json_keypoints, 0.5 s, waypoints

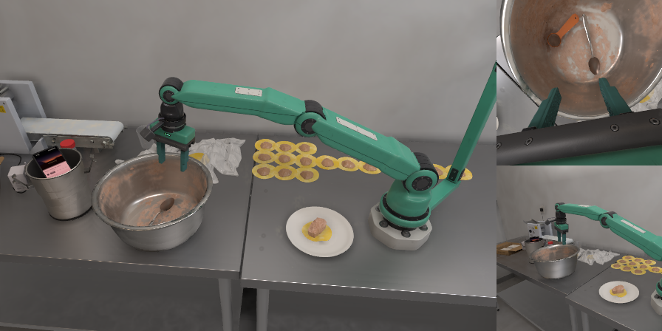R 460 482 224, 9 9 -99, 88 46 12, 60. Camera -291 827 822, 61 -50 -61, -64 -77 -1
{"arm": {"points": [449.7, 470.5, 342.8, 425.2, 463.4, 218.9, 495.4, 499.7, 228.6]}}

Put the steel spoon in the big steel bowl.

{"arm": {"points": [445.5, 466.5, 352.8, 419.5, 457.9, 229.4, 489.8, 494.3, 237.7]}}
